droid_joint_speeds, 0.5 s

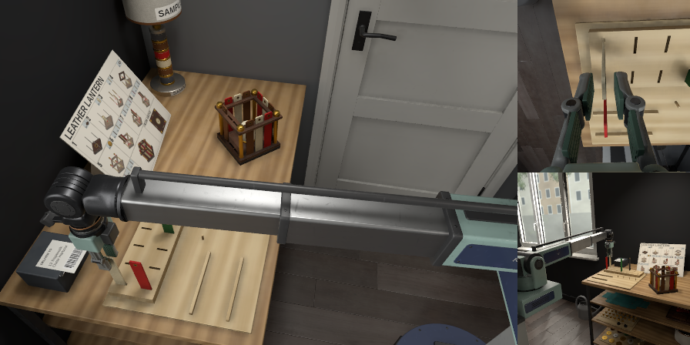R joints -5 92 250 250 0 -92 5, 1006 92 159, 0 0 -100, 1 -100 0, 22. Torso joints 626. Base. Camera 604 458 917, 12 -66 -74, -98 -19 1

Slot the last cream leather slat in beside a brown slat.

[0.00, 0.00, 0.001, 0.001, 0.00, 0.00, 0.00, 1.00, 0.000, 0.000, 0.000, 0.000]
